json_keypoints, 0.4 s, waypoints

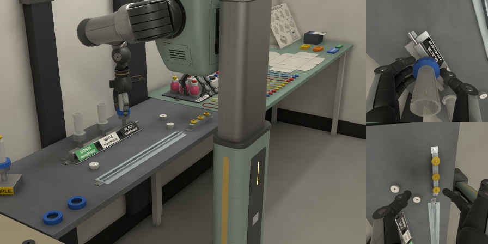R 314 -384 139, -2 0 -100, -100 0 2, 66, tips 0 -43 145, 23 103 129, 0 41 146, -23 102 129. L 497 -122 109, 1 0 -100, -79 62 -1, 55, tips 0 36 145, 23 -32 146, 0 -37 147, -23 -32 147. Base. Camera -738 1305 806, 51 -77 -38, -84 -55 -1
{"right": {"points": [316.4, -384.3, 258.9, 356.9, -383.8, 138.1, 271.1, -383.9, 139.8], "thumb": [0.0, -42.8, 145.0], "index": [23.0, 103.0, 128.7], "middle": [0.0, 40.8, 146.1], "ring": [-23.0, 102.3, 129.1]}, "left": {"points": [495.9, -122.3, 228.9, 468.0, -98.8, 108.6, 526.7, -144.8, 109.1], "thumb": [0.0, 35.6, 145.1], "index": [23.0, -32.3, 146.4], "middle": [0.0, -36.7, 147.1], "ring": [-23.0, -32.2, 146.5]}, "base": [0.0, 0.0, 0.000]}

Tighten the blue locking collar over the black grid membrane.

{"right": {"points": [316.3, -384.1, 258.9, 356.8, -383.7, 138.1, 271.1, -383.8, 139.8], "thumb": [0.0, -42.2, 144.9], "index": [23.0, 103.2, 128.4], "middle": [0.0, 41.1, 146.1], "ring": [-23.0, 102.3, 129.0]}, "left": {"points": [495.8, -121.5, 228.8, 483.5, -95.9, 108.6, 510.6, -146.8, 108.9], "thumb": [0.0, 17.6, 141.0], "index": [23.0, -26.2, 145.4], "middle": [0.0, -24.2, 144.9], "ring": [-23.0, -25.6, 145.5]}, "base": [0.1, 0.0, 0.000]}
